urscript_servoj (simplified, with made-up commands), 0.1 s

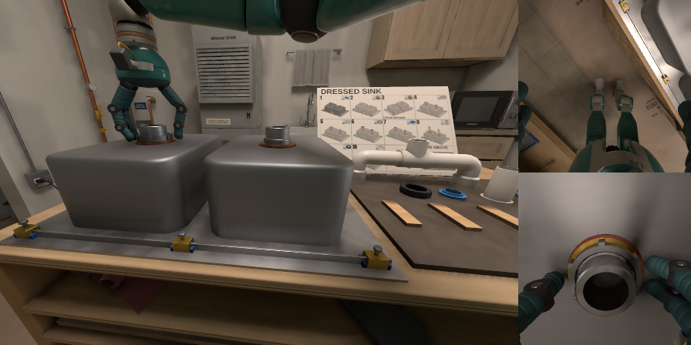R joints 97 47 -66 66 -89 97 165, 590 -184 149, 0 1 -100, 57 82 1, 72, tips 0 -45 145, 12 44 147, -12 44 147. L joints 122 46 -66 77 -68 111 -25, 468 71 349, 0 0 -100, 0 -100 0, 126, tips 0 75 145, 12 -74 147, -12 -74 147. Torso joints 466. Base. Head -46 20. Camera 172 -67 196, 65 -67 -34, -72 -70 0
right: servoj([1.6980, 0.8263, -1.1441, 1.1598, -1.5576, 1.6990, 2.8768])
right: rq_move(110)
right: set_thumb([0.000, -0.045, 0.145])
right: set_index([0.012, 0.044, 0.147])
right: set_middle([-0.012, 0.044, 0.147])
left: servoj([2.1306, 0.7964, -1.1562, 1.3463, -1.1949, 1.9288, -0.4441])
left: rq_move(0)
left: set_thumb([0.000, 0.075, 0.145])
left: set_index([0.012, -0.074, 0.147])
left: set_middle([-0.012, -0.074, 0.147])
set_torso([0.466])
set_base([0.000, 0.000, 0.0000])
set_head([-0.8001, 0.3487])

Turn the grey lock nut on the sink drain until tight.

right: servoj([1.6983, 0.8232, -1.1430, 1.1530, -1.5562, 1.7029, 2.4721])
right: rq_move(108)
right: set_middle([-0.012, 0.045, 0.147])
set_base([0.000, 0.000, -0.0002])
